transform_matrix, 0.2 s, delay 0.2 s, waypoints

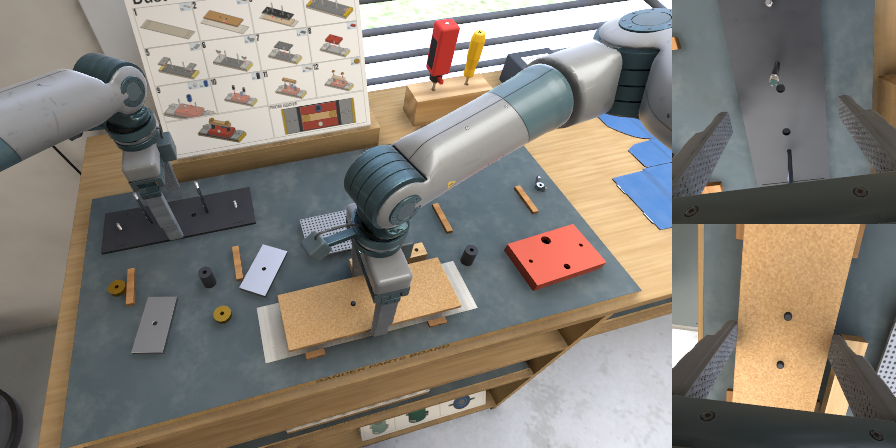R 434 -5 51, 0 0 -100, 100 0 0, 93. L 706 288 55, 0 0 -100, 100 1 0, 110. Base. Camera 161 124 632, 59 -16 -79, -26 -96 0
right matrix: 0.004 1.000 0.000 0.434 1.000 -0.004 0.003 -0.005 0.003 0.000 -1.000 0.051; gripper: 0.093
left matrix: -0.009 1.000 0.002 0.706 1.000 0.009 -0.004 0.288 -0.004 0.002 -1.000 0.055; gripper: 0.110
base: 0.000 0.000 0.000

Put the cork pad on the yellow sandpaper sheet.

right matrix: 0.004 1.000 0.001 0.435 1.000 -0.004 0.002 -0.005 0.002 0.001 -1.000 0.050; gripper: 0.082
left matrix: 0.007 1.000 0.000 0.706 1.000 -0.007 -0.003 0.289 -0.003 0.000 -1.000 0.054
base: 0.000 0.000 0.001
